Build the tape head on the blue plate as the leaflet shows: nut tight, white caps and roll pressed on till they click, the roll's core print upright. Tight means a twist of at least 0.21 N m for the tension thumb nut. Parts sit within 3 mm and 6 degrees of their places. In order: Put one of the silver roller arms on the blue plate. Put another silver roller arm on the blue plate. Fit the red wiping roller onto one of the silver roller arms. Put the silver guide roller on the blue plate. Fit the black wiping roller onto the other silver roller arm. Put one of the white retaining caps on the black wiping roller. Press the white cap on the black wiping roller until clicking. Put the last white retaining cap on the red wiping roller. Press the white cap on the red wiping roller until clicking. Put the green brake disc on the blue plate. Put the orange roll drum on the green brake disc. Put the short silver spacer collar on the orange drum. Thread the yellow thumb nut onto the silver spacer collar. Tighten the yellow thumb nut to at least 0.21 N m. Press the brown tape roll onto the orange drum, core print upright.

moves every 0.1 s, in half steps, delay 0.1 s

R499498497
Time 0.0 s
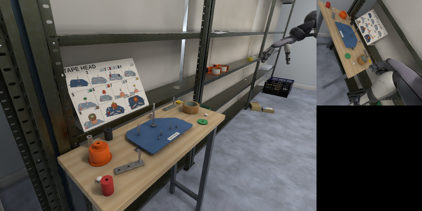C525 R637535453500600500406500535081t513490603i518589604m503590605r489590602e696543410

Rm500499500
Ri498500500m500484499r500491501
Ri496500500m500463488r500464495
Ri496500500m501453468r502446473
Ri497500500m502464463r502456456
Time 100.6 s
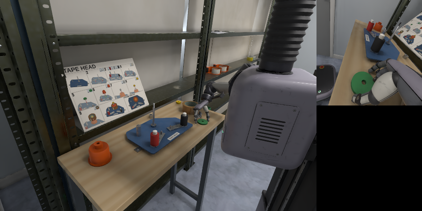C525 R562617457514590460405500468041t514503604i513576605m505537563r492534556e622561429

R499500497t499505500i499494500
Rt499505500i499494500
Rt499501500i500497500
Rt500506500i501493500m500500499r500500499
Rt500510500i501489500m500500497r500500497
Rt500512500i501488500
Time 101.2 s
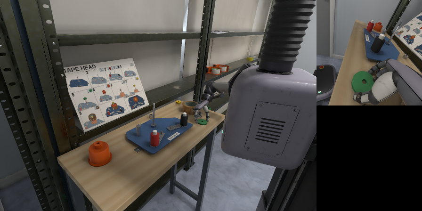C525 R562616457514590460405500468036t513506604i513571605m505537562r492534555e622561428

Rt500514499i501487499m500500497
Rm500500497r500500498
Rt500513499r500500498
hold
Rm500500497r500500498
hold
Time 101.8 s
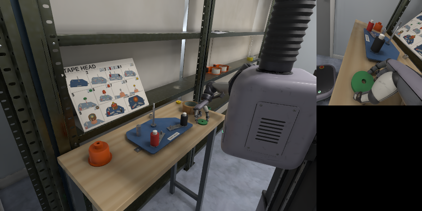C525 R562616457514590460405500468034t513507604i513570605m505537557r492534551e622561428

hold
R498480499m500500498r500501498
R499458497
R494428498
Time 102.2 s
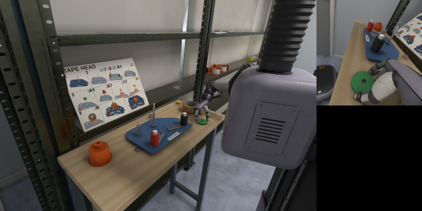C525 R562615457514590460405500468034t513507604i513570605m505537554r492534549e622561428

R487406494m500501499r500501499
R468390489
R446384484500500500500e490486516
R421394478
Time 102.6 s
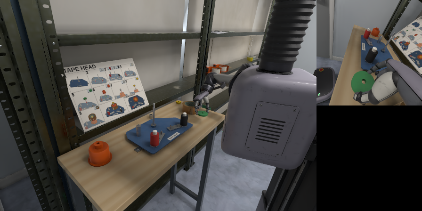C525 R560601456514591460405500468034t513507604i513570605m505538553r492535548e623558428

R400408471
R385428466
R373442464
R367456462
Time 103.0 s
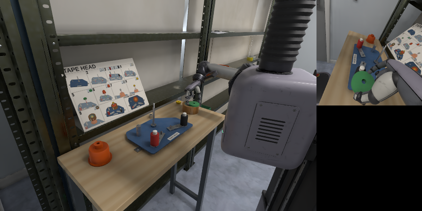C525 R544587452514591460405500468035t513507604i513570605m505538553r492536548e619555434

R363464460
R364470459
R363470460t502513499i500488499r500501499
R365472461
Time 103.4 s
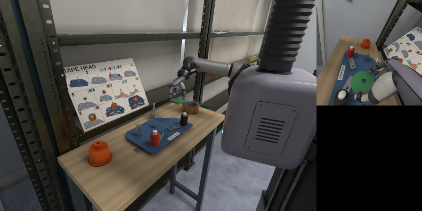C525 R523581446514590460405501468034t513507604i513570605m505538553r492536548e607548443

R369474462501500503500
R381478464
R400486471
R429498478
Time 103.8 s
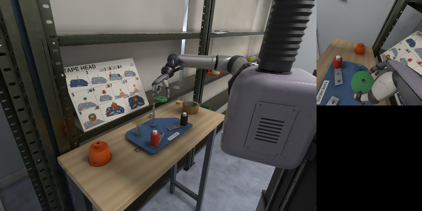C525 R503577440514591460405500467034t514507604i512570605m505538553r492537547e592539451

R458510488
R479512493t499512499
hold
hold
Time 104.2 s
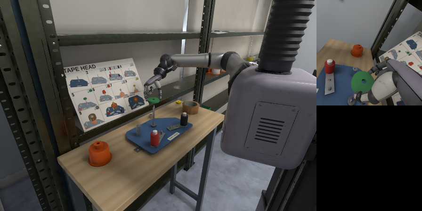C525 R495578438514591460405500468034t514507604i512570605m505538553r492537547e583536452

hold
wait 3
R503498497
hold
hold
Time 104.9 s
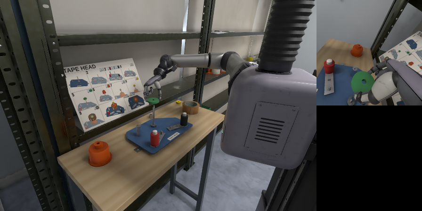C525 R495578438513591460405500468035t513507604i512570605m505538553r492537547e583536452

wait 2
R500500500
R502502501
R502506501
R502510501
R501512498
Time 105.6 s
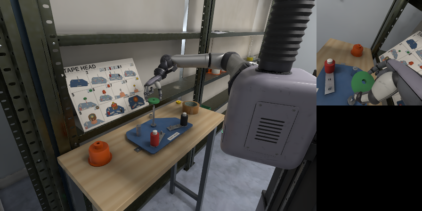C525 R496578438513591460405500468035t513507604i512570605m505538553r492537547e584536452

R501512498
R499512497
R499512497
R499512497
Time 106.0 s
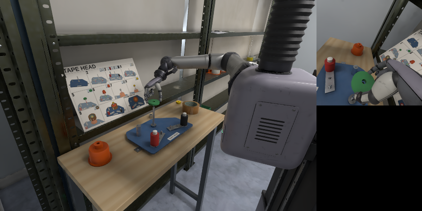C525 R496581439513591460405500468035t513507604i512570605m505538553r492537547e584536452

R501512498
R501512498
R501512498
R501512498
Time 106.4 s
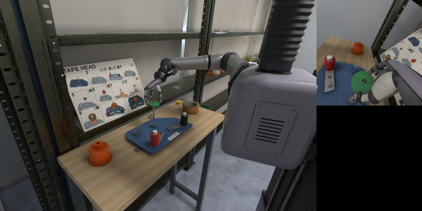C525 R496583439513591460405500468035t513507604i512570605m505538553r492537547e584536452

R499514497
R499514497
R499512497
R501512498
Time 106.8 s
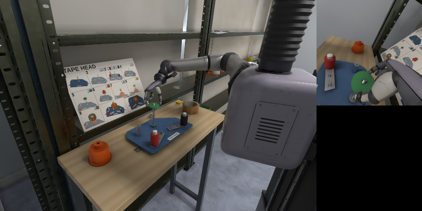C525 R496585439513591460405500468035t513507604i512570605m505538553r492537547e583537452

R501512498
R501510498
hold
hold
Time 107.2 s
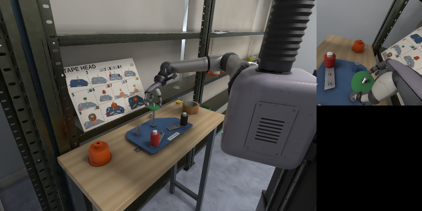C525 R496587439513591460405500468035t513507604i512570605m505538553r492537547e583537452

hold
hold
R499518497
R499538497
R501558498
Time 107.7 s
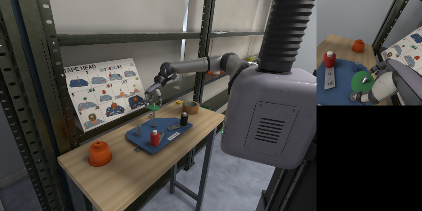C525 R496588439513591460405500468035t513507604i512570605m505538553r492537547e583537452

R501568496
R501572496
R501572498
R499564497
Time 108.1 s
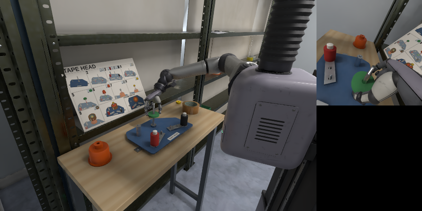C525 R496598438513591460405500468035t513507604i512570605m505538553r492537547e581538453

R499554497
R501540498
R501530498
hold
